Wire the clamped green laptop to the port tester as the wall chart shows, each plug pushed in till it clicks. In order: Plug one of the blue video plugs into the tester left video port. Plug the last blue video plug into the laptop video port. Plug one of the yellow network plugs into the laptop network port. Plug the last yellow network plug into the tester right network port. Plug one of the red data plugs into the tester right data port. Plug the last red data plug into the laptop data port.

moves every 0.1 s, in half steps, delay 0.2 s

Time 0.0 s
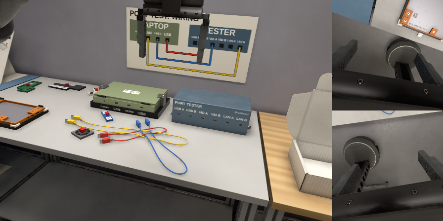C525 R505529378500600500599500483110e504456316 L294550465500600500599500483110e263476413

hold
B500500496
B500500487
B500500473
R502500497 L504498500 B500500459
B500500448
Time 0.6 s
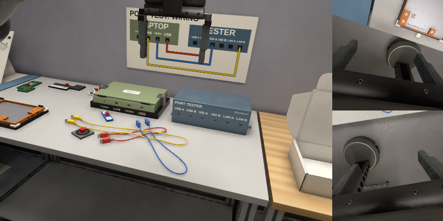C525 R507529373500600500598500480110e504456311 L299550468500600500598500480110e267476416

R505502496 L506498499 B500500438
B500500431
L501500498 B500500426
R499498497 B500500423
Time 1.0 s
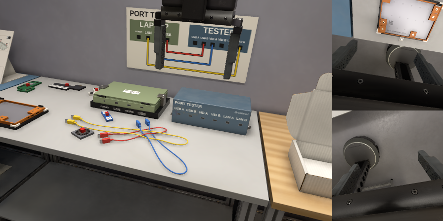C525 R516529351500600500594500466110e503456293 L324550476500600500594500465110e281476428

B500500424
B500500427
B500500432
B500500439
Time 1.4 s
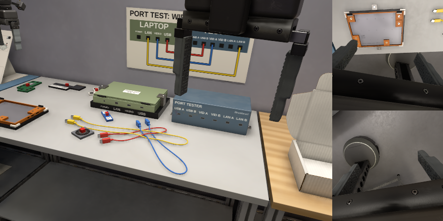C525 R521529312500600500582500443110e493457256 L367550481500600500582500443110e317476446

B500500449
R498500503 B500500460
L496500502 B500500473
B500500487
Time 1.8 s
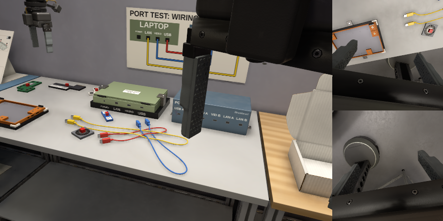C525 R520529287500600500572500431110e483457236 L394550478500600500572500431110e339476452

R498498506 L495500504 B505500499
L496500502 B516500508
B531500514
B543501520
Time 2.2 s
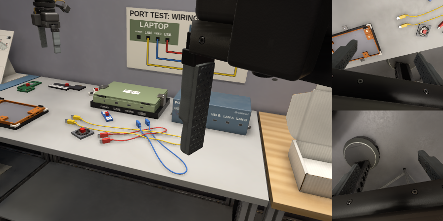C525 R520529287500600500571500430110e484456237 L397549479500600501571500430110e343476454

B553501525
L505506508 B559501526
B560501526
B558502527
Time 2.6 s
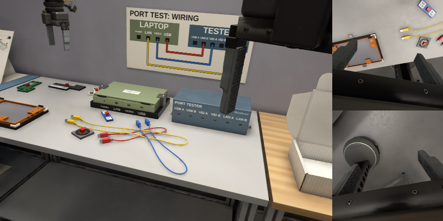C525 R537530314500600500576500435110e503456261 L402550498500600500576500434110e348476468

B552501524
B542501518
B529501512
B515500507
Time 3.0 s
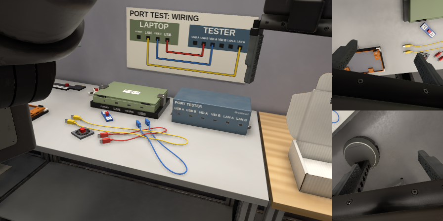C525 R552529342500600500580500440110e522456287 L403551516500600500580500440110e352476483

R495496490 L497494491
hold
hold
hold
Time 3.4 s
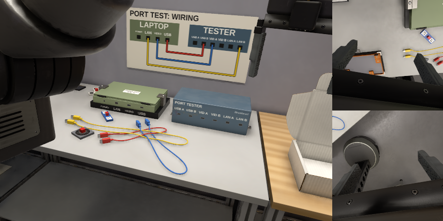C525 R554529347500600500581500441110e525456291 L404550519500600500581500441110e353476485

hold
hold
hold
hold
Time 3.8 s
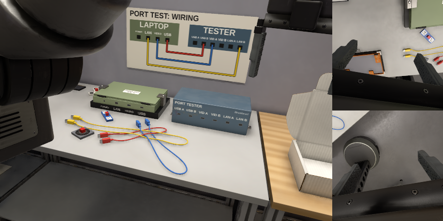C525 R554529347500600500581500441110e525456291 L404551519500600500581500441110e353476485

hold
hold
hold
R501504498502500501500
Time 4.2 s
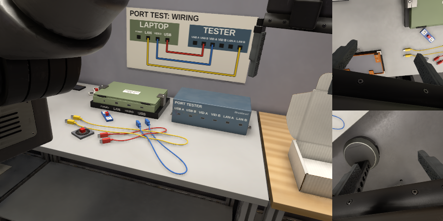C525 R554529346500600500581500441110e525456291 L403550518500600500581500441110e353476485

R498510492502500504500
R498518484505500508500
R497528479507500512500e506526468
R495540475512500515500e508536458
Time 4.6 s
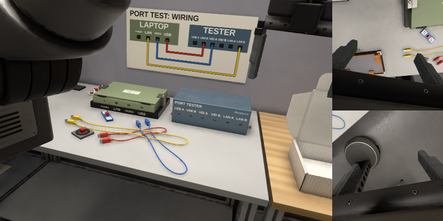C525 R553531345497600502581503441110e526459289 L403550519500600500581500441110e353476485

R490552475514500519500e511548450
R485560476516498523500e515560448
R479570481521496526500e519574448
R470580490524492530500e522588448
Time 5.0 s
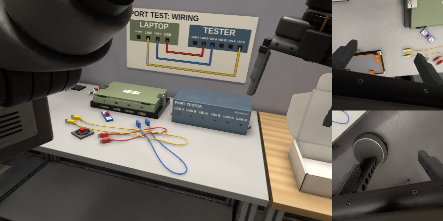C525 R552541340484598511580519443110e528468279 L403550519500600500581500441110e353476485

R458588502525488531500e525600454
R449592517529486533500e527612462
R451594535529488528500e530620476
R468598553527494520500e532624492
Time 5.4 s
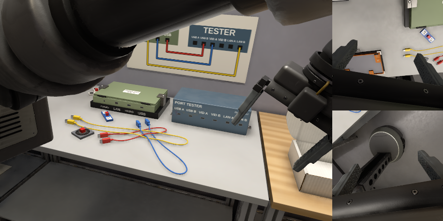C525 R544559340462589527576546455110e533488270 L403550518500600500581500441110e353476485

R484596573524502511500e531624511
R487592589520502506500e536620528
R480588611518500502500e537614550
R473580623514496500500e537604572
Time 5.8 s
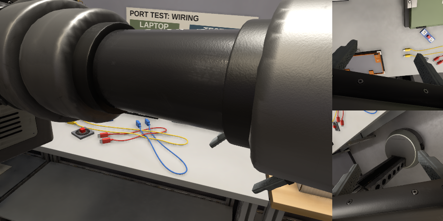C525 R539579354452578541571562466110e540514271 L403550518500600500581500441110e353476485

R462568635514492497500e538588589
R455556640512488493500e537570605
R450546639509486489500e533554614
R447532637509486487500e531530625
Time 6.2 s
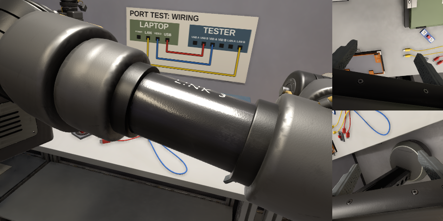C525 R531594381450574546573564477110e548534290 L403550519500600500581500441110e353476485

R446522632506484483500e524514625
R449514622507484478500e518498626
R453508610506484476500e512484625
R460502595505484474500e506470616
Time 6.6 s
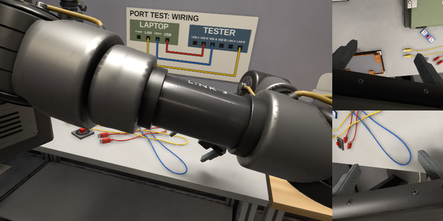C525 R520599408453577544582556489110e553538316 L403550519500600500581500441110e353476485

R466498585504486472500e500460610
R475494575504488472500e496454595
R482492565504490472500e492454583
R488492552504490476500e489456572
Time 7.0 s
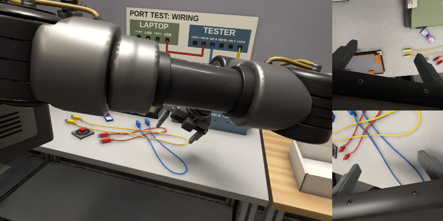C525 R513599426464584542592539500110e554530339 L403550519500600500581500441110e353476485

R492490542502492478500e488460559
R497492531502494482500e488470547
R499494523503496485500e491476532
R500496514502496489500e494482524
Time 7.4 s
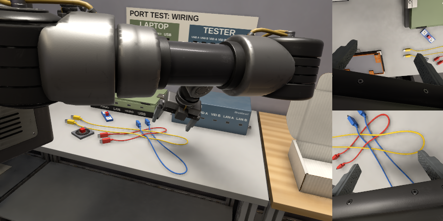C525 R511598436475588541597524506110e551522352 L403550519500600500581500441110e353476485

R500496507e496488509
hold
hold
hold
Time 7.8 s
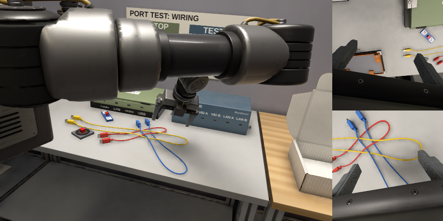C525 R511597438479588542598520508110e550519355 L403550519500600500581500441110e353476485

hold
R500500500500500500460 L508506495500506500460
R500500500500500500460 L517512489500514500460e511496498
R500500500500500500460 L527520484498522499460e518490495
R500500500500500500460 L535524480498526499460e522490495
R500500500500500500460 L540530476498532499460e526500500
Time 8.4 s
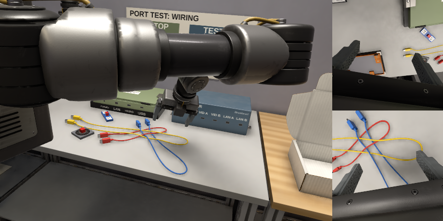C525 R511597438479588542598520508090e550520355 L406552517500600500577500436087e355475485

R500500500500500500460 L543536473498536499460e531508503
R500500500500500500460 L546538473498538499500
R500500500500500500472 L549538472498538499500
L549536472499538497500
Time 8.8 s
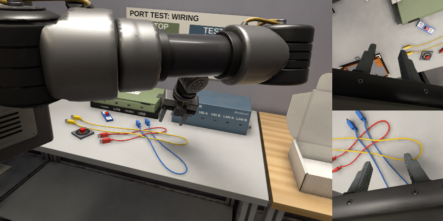C525 R511597438479588542598520508047e550520355 L414559512500600498560499420029e361476485

L550538471499538497500
L547538471499538497500
L547538471499538497500
L549536472499538497500
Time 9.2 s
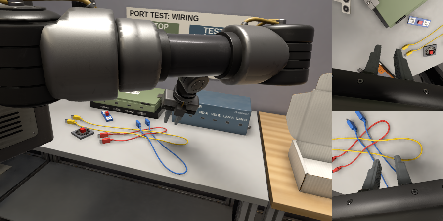C525 R511597438479588542598520508026e550520355 L424567506501600498536497407025e369480486

L549536472498538499500e545514496
L549536472499538497500e547512494
L547538471499538497500
L547538471499538497500e540532500
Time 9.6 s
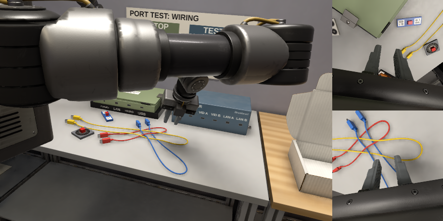C525 R511597438479588542598520508026e550520355 L433573502501600497512496401025e376483486

L546538473498538496500e540536500
L546536473498538496500e541530496
L549536472499538497500
L549536472499538497500
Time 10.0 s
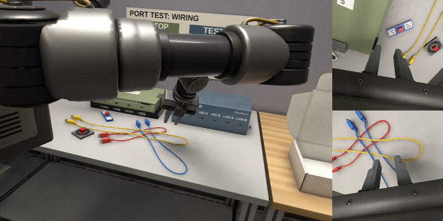C525 R511597438479588542598520508026e550520355 L444582495502600495481495402025e388489485

L548536469500538496500
L547538471500538496500
L546538473500538496500
L548536474499538497500
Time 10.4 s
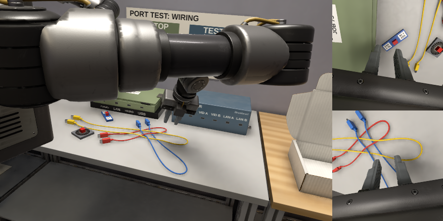C525 R511597438479588542598520508026e550520355 L454590489503600494455496411025e398494482

L549536472499538497500
L548538469500538496500
L547536471500538496500e542536479
L545534474500536496500e539540480
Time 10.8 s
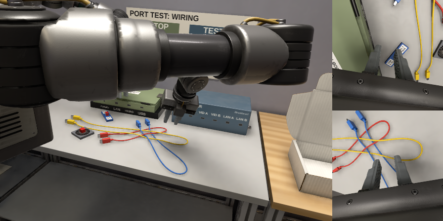C525 R511597438479588542598520508026e550520355 L464598483503600493432496427025e408500477

L541532477500532496500
L535528480500528496500
L528522482499524497500
L522516488499516497500
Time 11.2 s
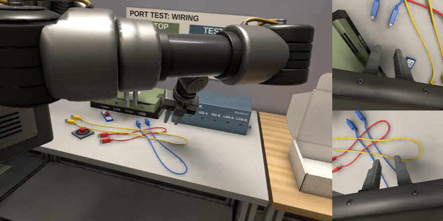C525 R511597438479588542598520508026e550520355 L473605478504600492416499446025e416507473

L515512491501512498500
L509506494
hold
hold
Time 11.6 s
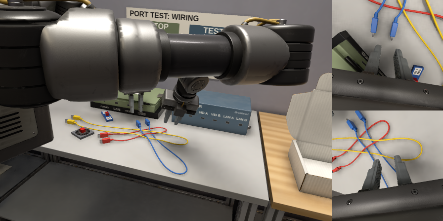C525 R511597438479588542598520508026e550520355 L478608476504600491410500456025e420509470

L499504490498498499500
L499510483498496499500
L500526478
L501538479500496500500
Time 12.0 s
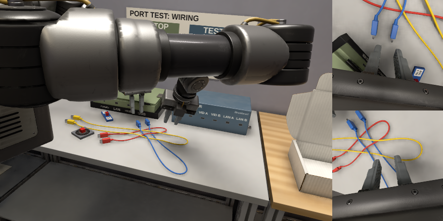C525 R511597438479588542598520508026e550520355 L478609474504599491410500455025e419510470

L500542486
L500534496
L498524499
L498514499
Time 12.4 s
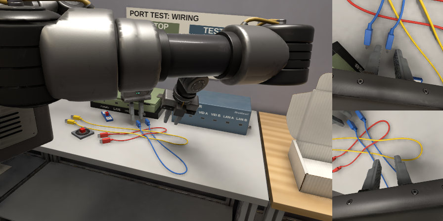C525 R511597438479588542598520508026e550520355 L478616471505599491411500453025e421516470

hold
hold
L500500500500500500474
hold
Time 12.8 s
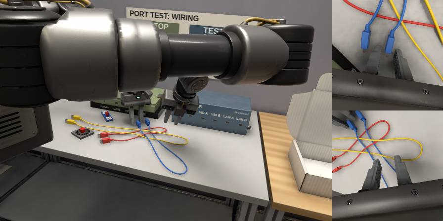C525 R511597438479588542598520508026e550520355 L478619471505599491411500454025e421517469

hold
hold
hold
hold
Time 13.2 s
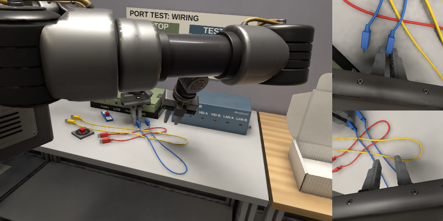C525 R511597438479588542598520508026e550520355 L478619471505599491411500453010e421517469

R498498503501502506508 L500488500
R495498508501502513500 L500474500
R493498515502504518500 L500454500
R491498518502504523500 L503444499499502497500
R489496521501504527500 L510442495500508488500
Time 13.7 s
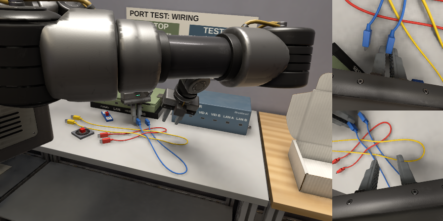C525 R510597439473586543596527507034e551522354 L478614471505599491411500453010e420513470

R488496523501504532500 L521450490501514477500
R485496526502504534500 L528466487501518469500
R485496526502504534500 L530480486502518468500
R488496526501504532500 L531492485505518467500
